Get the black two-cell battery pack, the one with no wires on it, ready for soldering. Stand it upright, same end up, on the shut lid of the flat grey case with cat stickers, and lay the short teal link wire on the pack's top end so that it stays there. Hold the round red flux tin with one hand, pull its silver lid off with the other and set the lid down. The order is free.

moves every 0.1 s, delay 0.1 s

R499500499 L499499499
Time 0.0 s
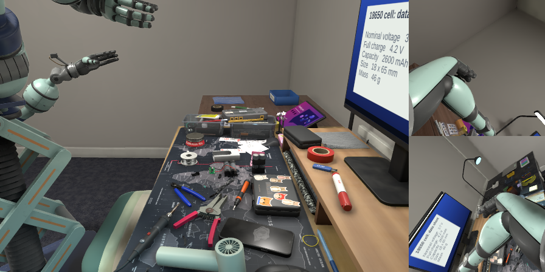C521 R469491445598519508506514401096t515488623i521606624m504606625r487607622e408459389 L398531564590482459463521410096t515512623i521394624m504394625r487393622e283600553

R499499498
Ri501500500r500489501
Ri502500500m501500500r500458494
Ri502500500m502500500r502437467
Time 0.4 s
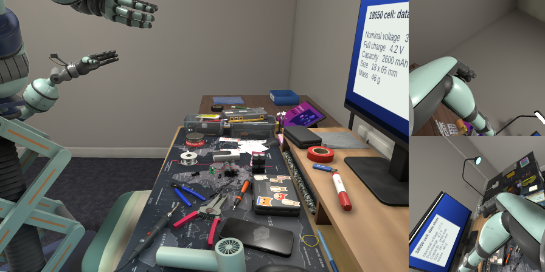C521 R469492445598519508506514401096t515488623i522605624m504606625r487598623e408459389 L398531564590482459463521410096t515512623i521394624m504394625r487393622e283600553

Rm502500500r503451448
Rr502480459
Rr501497481
Rr500499493
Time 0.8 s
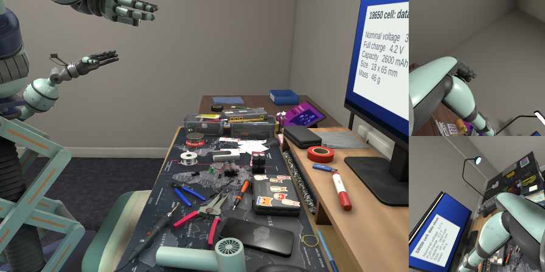C521 R469492445598519508506514401096t515488623i523606624m506606625r490540573e408459389 L398531564590482459463521410096t515512623i521394624m504394625r487393622e283600553

Rr500500495
Rr500501496
R501499496501501500500
R503500493502502501500
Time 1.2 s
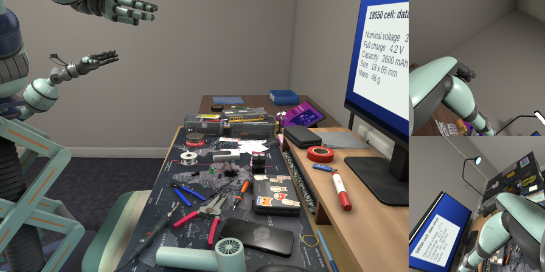C521 R469492445598519508506514401096t515488623i523606624m506606625r490540566e408459389 L398531564590482459463521410096t515512623i521394624m504394625r487393622e283600553

R506501489502502501500
R509502484503503502500
R512504480504504502500
R515506477505505503500
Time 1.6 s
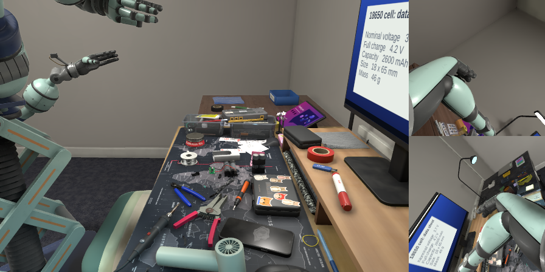C521 R473493440598521505501518402096t515488623i523606624m506606625r490540566e408462386 L398531564589482459463521410096t515512623i521394624m504394625r487393622e283600553

R517509474506506504500
R519512471506506504500
R521516469506506505500e514521492
R522520468507506506500e516525491
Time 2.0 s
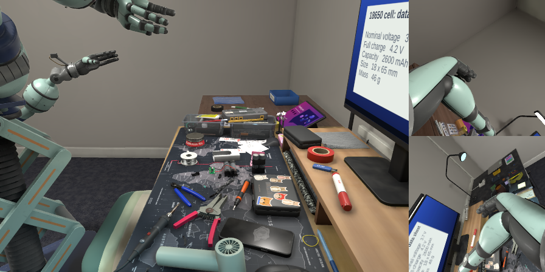C521 R481498429596527499492526404096t515488623i523606624m506606625r490540566e409470379 L398531564589482459463521410096t515512623i521394624m504394625r487393622e283600553

R523526468507506507500e518528492
R523531469506506507500e520530494
R524536472506505508500e522534495
R524541476505504509500e525537498
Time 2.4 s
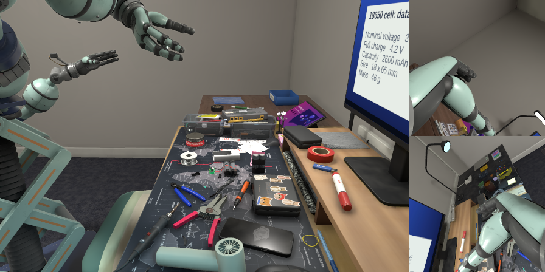C521 R491510416593537494481534408096t515488623i523606624m506606625r490540566e412482371 L398531564589482459463521410096t515512623i521394624m504394625r487393622e283600553

R523545480504502509500e527542500
R523548486503501509500e529544503
R522551493502500509500e532547508
R521552500501498509500e533549512
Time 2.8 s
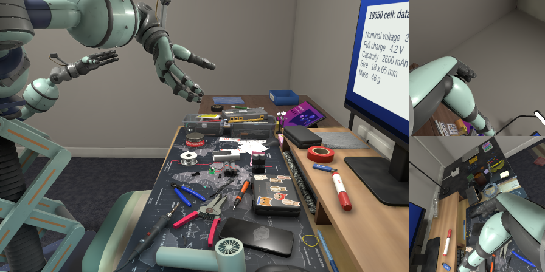C521 R502531409586550494473537411096t515488623i523606624m506606625r490540566e417496368 L398531564589482459463521410096t515512623i521394624m504394625r487393622e283600553

R520551507500496509500e533548516
R519549513498495509500e533545520
R517547517497494508500e532540524
R516543521496493507500
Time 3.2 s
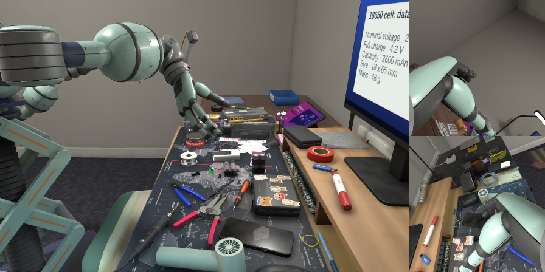C521 R511554413579562498473532409096t515488623i523606624m506606625r490540566e427512372 L398531564590482459463521410096t515512623i521394624m504394625r487393622e283600553

R515539524495492506500
R514533526495492505500e527529531 Le504499504
R513528527494492504500e526523533
R514523530493490502500e525520535
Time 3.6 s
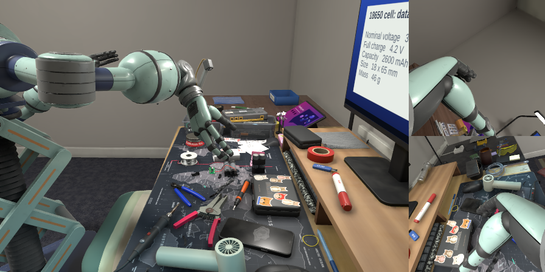C521 R517570423573568502480523405096t515488623i523606624m506606625r490540566e436523380 L398531564590482459463521410096t515512623i521394624m504394625r487393622e283600553

R513519529492490502500e523515535
R511515524493492501500e520511533
R510510523493492500500e517508530
R508507520493493500500e516506530
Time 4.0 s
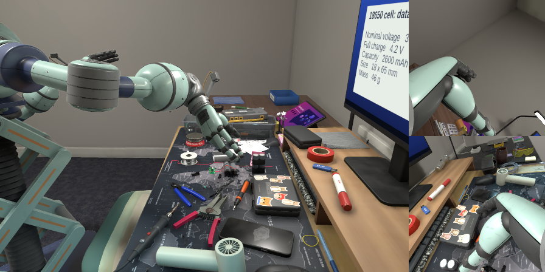C521 R523578435571571504493512401096t515488623i523606624m506606625r490540566e443528391 L398531564590482459463521410096t515512623i521394624m504394625r487393622e283600553

R507503517494494500500e514506528
R506502515495495499500e512503525
R504501512496496499500
R503499509497497499500
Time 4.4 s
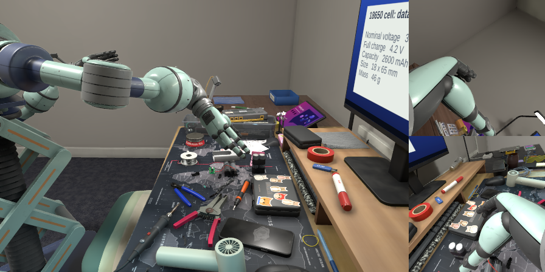C521 R527580443571571503502502400096t515488623i523606624m506606625r490540566e447529398 L398531564590482459463521410096t515512623i521394624m504394625r487393622e283600553

R502500505498498500500
hold
hold
hold
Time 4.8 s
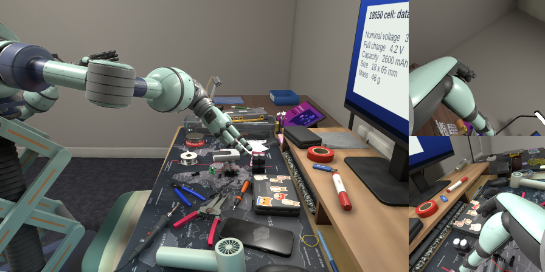C521 R528580445570571503504500400096t515488623i523606624m506606625r490540566e449529401 L398531564590482459463521410096t515512623i521394624m504394625r487393622e283600553

hold
hold
R498498499
hold
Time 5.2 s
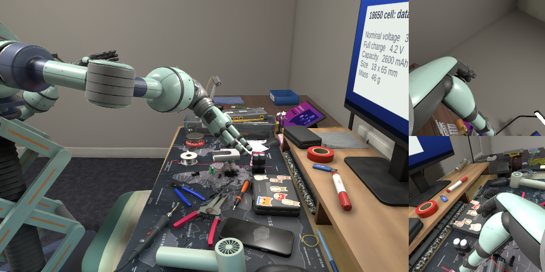C521 R528580445571571503504500400096t515488623i523606624m506606625r490540566e449529401 L398531564590482459463521410096t515512623i521394624m504394625r487393622e283600553

hold
hold
R503505498t500503501i500494501m500497500
R507511498t500506501i500490501m500493500
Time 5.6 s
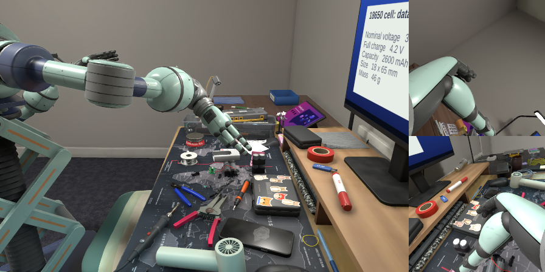C521 R528580445571571503504500400096t515488623i523605624m506606625r490540566e449529401 L398531564590482459463521410096t515512623i521394624m504394625r487393622e283600553

R510515499500499500500t500509501i500489501m500491500
R511515498t500510500i501490500m500490500
R511514498t500510500i501490500m500490500
R510513499t500510500i500490500m500489500
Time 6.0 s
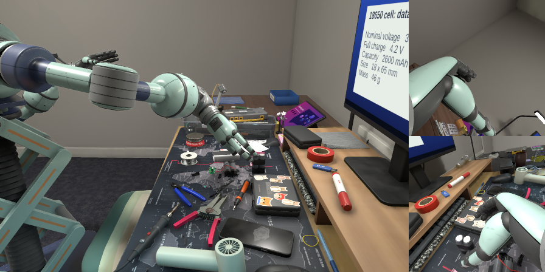C521 R533587445570571504505500400079t515499624i524591626m506595625r490540566e449531403 L398531564590482459463521410096t515512623i521394624m504394625r487393622e283600553

R509511499t500511500i500490500m500489500
R508509499t500511500i500489500m500489500
R508508500t500511500i500495500m500489500
R507508500t500504500i500496500m500495500
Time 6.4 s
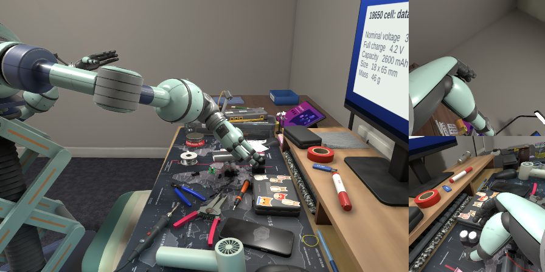C521 R537592445570571504505500400052t515512624i524577626m506581625r490540566e451533407 L398531564590482459463521410096t515512623i521394624m504394625r487393622e283600553

R507508500t500503500i500498500m500496500
R506506499t500503500
R503503499i500497500m500498500
Rt501512498i499493499m500493498r500500498
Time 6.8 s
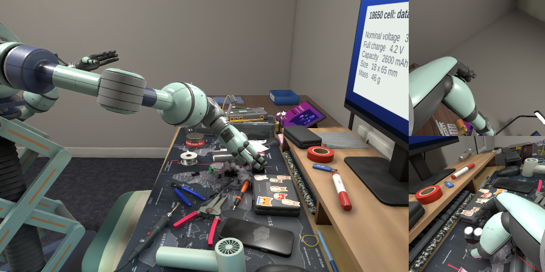C521 R541595445570571504505500400042t515518624i524575626m506575625r490540566e451535410 L398531564590482459463521410096t515512623i521394624m504394625r487393622e283600553

Rt500501500i500500499m500499500r500499500
Ri500502500r500500501
Rt499498501i500499501m500500501r500500501
Rt500504500m500495500
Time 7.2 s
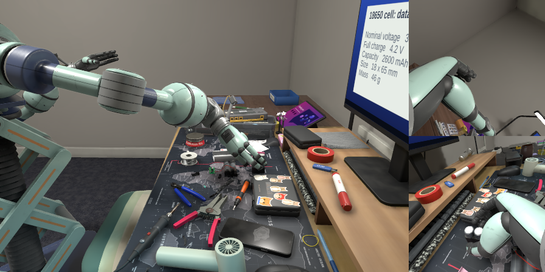C521 R541595445570571504505500400038t515520624i524573625m506573625r490540566e451535411 L398531564590482459463521410096t515512623i521394624m504394625r487393622e283600553

Rt500505500i500495500
Rt500505500i500494500m500495500
Rt500504500i500494500m500495500
Rt500504500i500494500m500495500
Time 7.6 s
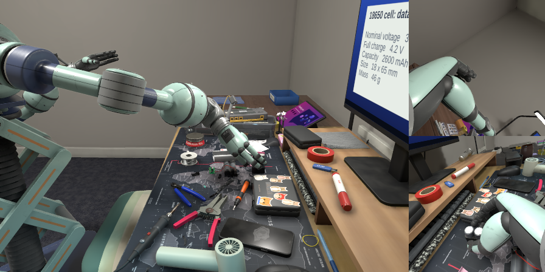C521 R541595445570571504505500400026t515526624i523566626m506567625r490540566e451535411 L398531564590482459463521410096t515512623i521394624m504394625r487393622e283600553

Rt500504500i500494500m500495500
Rt500504500i500494500m500495500
Rt500504500i500494500m500495500
Rt500499500i500499499m500495500
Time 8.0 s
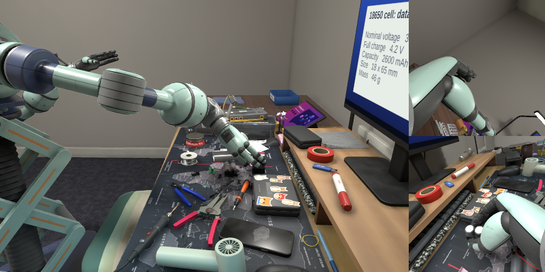C521 R541595445570571504505500400017t515529625i524560626m506561625r490540566e451535411 L398531564590482459463521410096t515512623i521394624m504394625r487393622e283600553

Rt500506498i499496498m500498499
Rt501515495i499493497m500496497r500500498
Rt502523493i498489497m500493496r500500497
Rt502522493i498488496m500491496r500500497
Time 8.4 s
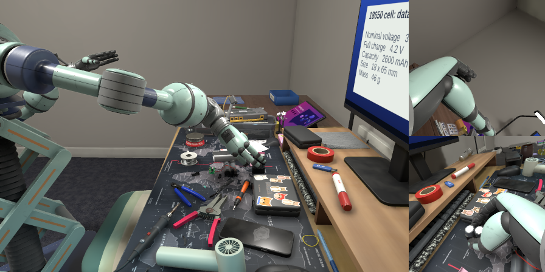C521 R541595445570571504505500400014t515530624i524559625m506560625r490540565e451535411 L398531564590482459463521410096t515512623i521394624m504394625r487393622e283600553

Rr500500497
Rr500500497
Rt503521493r500500497
Rr500500497
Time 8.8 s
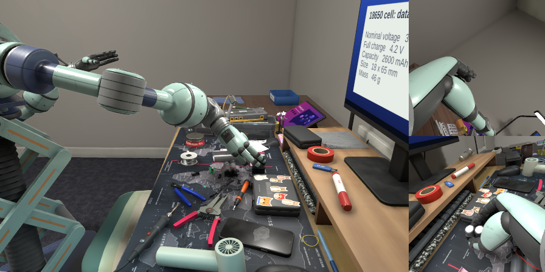C521 R541595445570571504505500400014t515531624i524559626m507560625r490540561e451535411 L398531564590482459463521410096t515512623i521394624m504394625r487393622e283600553

hold
R499498499r500501497
R499491499
R499482499
R499472497500499499500r500501499
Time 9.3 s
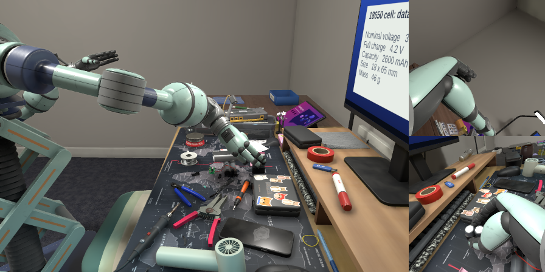C521 R541594445570571504505500400014t515531624i524559626m507560625r490541557e451535410 L398531564590482459463521410096t515512623i521394624m504394625r487393622e283600553

R499467494500497500500
R499473486500491500500
R499485479500486500500
R499494474500483500500
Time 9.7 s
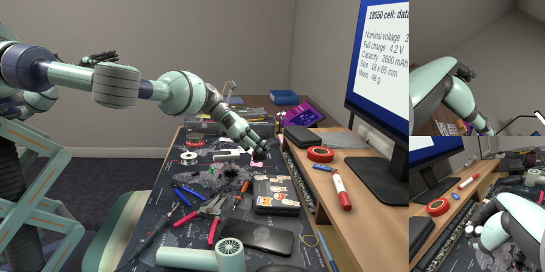C521 R541583443570571508512500401014t515531624i524559626m507560625r490542556e449530403 L398531565589482459463521410096t515512623i521394624m504394625r487393622e283600553

R500498473500483500500
R500500473500483500500
R499499474501482500500
R499499474501482500500t504521493m499490495r500501500
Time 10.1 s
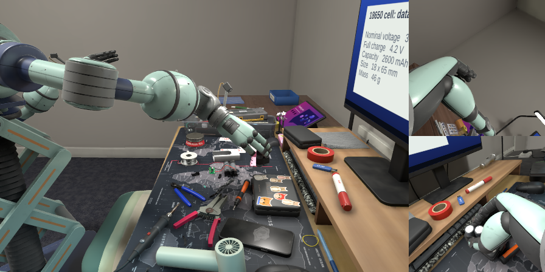C521 R541581432566571525536499407014t515531624i524559626m507560625r490542556e441526388 L398531564589482459463521410096t515512623i521394624m504394625r487393622e283600553

R500499474500482500500
R500499474500482500500
R500500474501483500500
R500502476501484500500
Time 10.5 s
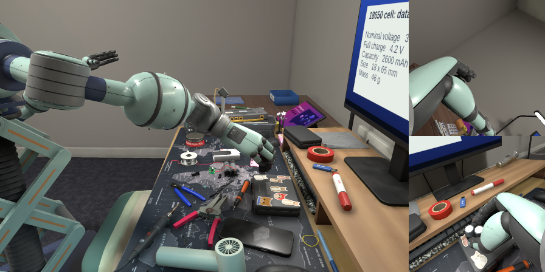C521 R541581422557571542559499419014t515530624i524559626m507559625r490543556e432522376 L398531564589482459463521410096t515512623i521394624m504394625r487393622e283600553

R500504479500486500500
R499508486500491499500
R499511494501496499500
R499508499
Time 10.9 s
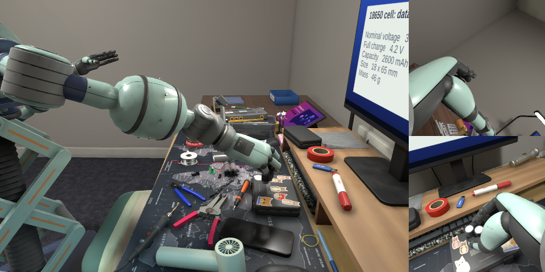C521 R541584414548571552574499433014t515530624i524559626m507559625r490543556e428521372 L398531564589482459463521410096t515512623i521394624m504394625r487393622e283600553

hold
hold
hold
R499500499
R499502499
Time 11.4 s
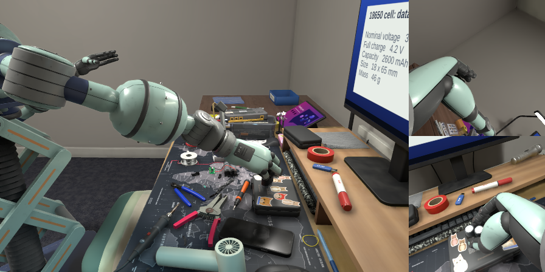C521 R541586414548570553575500433014t515530624i524559626m507559625r490543556e428521372 L398531564590482459463521410096t515512623i521394624m504394625r487393622e283600553

R499504500
R499504500499500501500
R499504499
R498504499
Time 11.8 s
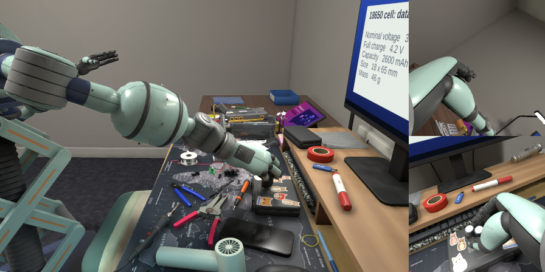C521 R541588414547571553575500433014t515530624i524559626m507559625r490543556e429521373 L398531564590482459463521410096t515512623i521394624m504394625r487393622e283600553

R498499500
hold
hold
hold
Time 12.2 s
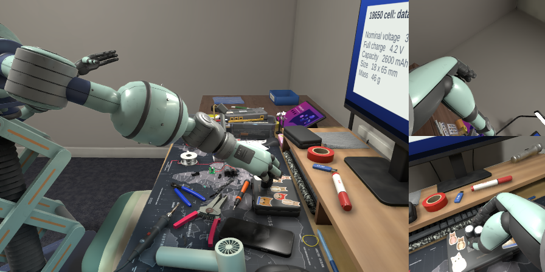C521 R541588414547571552575500433014t516530624i524559626m507559625r490543556e429521373 L398531564590482459463521410096t515512623i521394624m504394625r487393622e283600553

hold
hold
Rt503518495i498491497m499493497 L499499499
Rt501507498i499497499m499497499
Rt500499500i500501500m500501500
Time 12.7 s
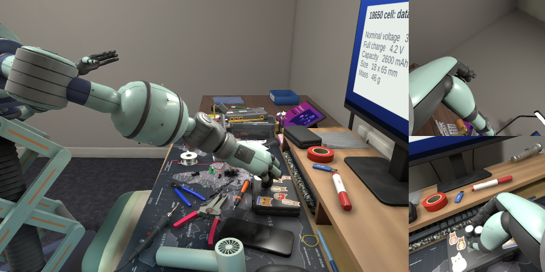C521 R541588414547571552575500433014t516530624i524559626m507559625r490543556e429521373 L398531564590482459463521410096t515512623i521394624m504394625r487393622e283600553

hold
hold
Rt500499500i500501500m500501500
Rt500498500i500503500m500503500
Rt500494500i500508500m500507500r500499502
